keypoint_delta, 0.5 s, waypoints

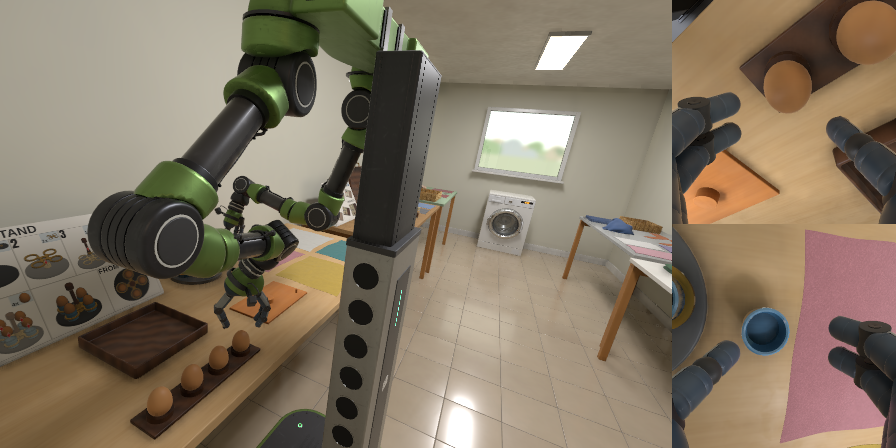R -383 453 1249, -14 93 33, 28 -28 92, 61, tips 0 -40 145, 12 38 146, -12 38 146. L -185 467 707, -5 99 13, -92 1 -39, 59, tips 0 38 145, 12 -38 146, -12 -37 146. Base. Camera 1381, 3 26 97, 99 -11 0

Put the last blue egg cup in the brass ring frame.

R477498546513495432586534407i500501500m500500500 L500500500496500499504500502t500500500i500500500m500500500 B500500500
